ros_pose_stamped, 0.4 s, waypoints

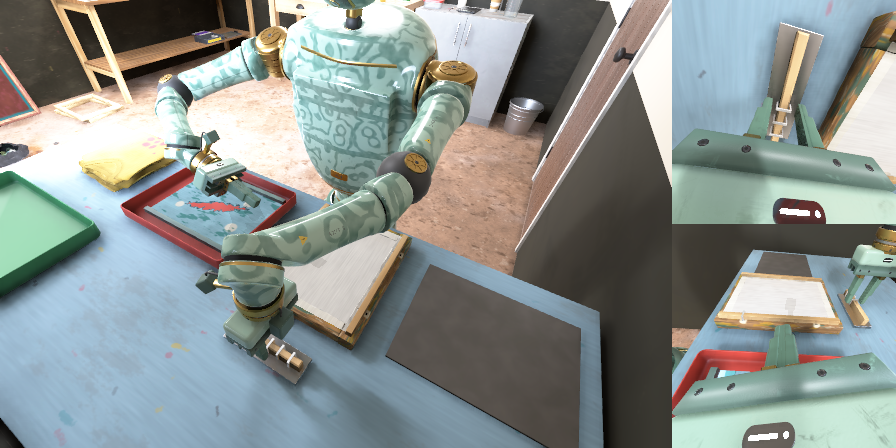R 477 -39 901, 0 94 -34, 96 10 28, 0. L 693 174 834, 1 -1 -100, -100 -1 -1, 33. Base. Camera 861 386 1349, -64 -35 -68, -51 86 3
right_pose: {position: {x: 0.4774, y: -0.0388, z: 0.9005}, orientation: {x: -0.486, y: -0.658, z: -0.464, w: 0.341}}
right_gripper: {position: 0.0000}
left_pose: {position: {x: 0.6927, y: 0.1741, z: 0.8342}, orientation: {x: 0.709, y: -0.705, z: 0.006, w: 0.002}}
left_gripper: {position: 0.0326}
base: {forward: 0.0000, left: 0.0000, turn_left: 0.000}

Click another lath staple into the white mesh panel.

right_pose: {position: {x: 0.4771, y: -0.0395, z: 0.9011}, orientation: {x: -0.486, y: -0.658, z: -0.463, w: 0.341}}
left_pose: {position: {x: 0.6927, y: 0.1741, z: 0.8346}, orientation: {x: 0.710, y: -0.704, z: 0.007, w: 0.000}}
left_gripper: {position: 0.0000}
base: {forward: 0.0001, left: -0.0003, turn_left: 0.001}
